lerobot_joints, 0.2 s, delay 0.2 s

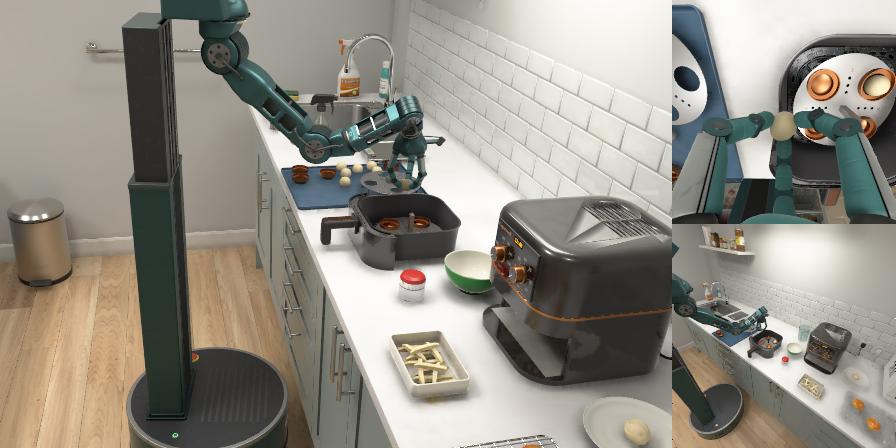R joints 12 42 82 44 -110 118, 587 -32 134, 1 2 -100, -33 -94 -2, 27, tips 0 -22 151, 19 11 151, -19 11 151. Torso joints 754. Base. Camera 255 -1823 878, 7 90 -44, 100 -5 5
{"j1.pos": 12.0, "j2.pos": 42.0, "j3.pos": 81.6, "j4.pos": 43.8, "j5.pos": -110.0, "j6.pos": 118.1, "grip.pos": 18, "thumb_x.pos": 0.0, "thumb_y.pos": -21.7, "thumb_z.pos": 151.2, "index_x.pos": 18.5, "index_y.pos": 10.7, "index_z.pos": 151.0, "middle_x.pos": -18.8, "middle_y.pos": 10.9, "middle_z.pos": 151.3, "t1.pos": 753.9, "forward.pos": 0.0, "left.pos": 0.0, "turn_left.pos": 0.0}

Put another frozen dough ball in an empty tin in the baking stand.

{"j1.pos": 16.9, "j2.pos": 49.3, "j3.pos": 56.5, "j4.pos": 40.7, "j5.pos": -100.1, "j6.pos": 102.3, "grip.pos": 7, "thumb_x.pos": 0.0, "thumb_y.pos": -14.3, "thumb_z.pos": 148.2, "index_x.pos": 9.2, "index_y.pos": 4.8, "index_z.pos": 146.1, "middle_x.pos": -8.4, "middle_y.pos": 4.4, "middle_z.pos": 146.4, "t1.pos": 753.8, "forward.pos": 0.1, "left.pos": 0.0, "turn_left.pos": 0.0}
